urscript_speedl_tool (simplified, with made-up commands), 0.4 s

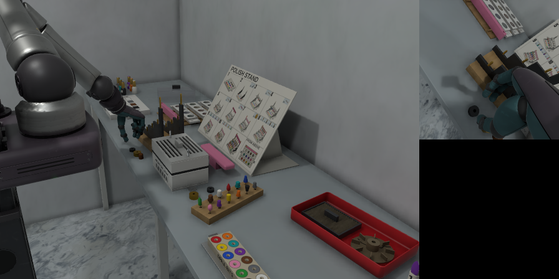R -277 540 1253, 0 100 0, 63 0 78, 30, tips 15 24 124, 24 69 126, 6 69 125, -10 40 66, -21 39 60. Base. Camera 599, 0 40 92, 100 -1 0

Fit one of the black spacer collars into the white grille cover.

speedl(in_tool([0.000, -0.001, 0.008, 0.00, 0.00, 0.00]), a=5)
rq_move(175)
set_thumb([0.000, 0.000, 0.000])
set_index([0.000, 0.000, 0.000])
set_middle([0.000, 0.000, 0.000])
set_ring([0.000, 0.000, 0.000])
set_little([0.000, 0.000, 0.000])
set_base([0.000, 0.000, 0.000])
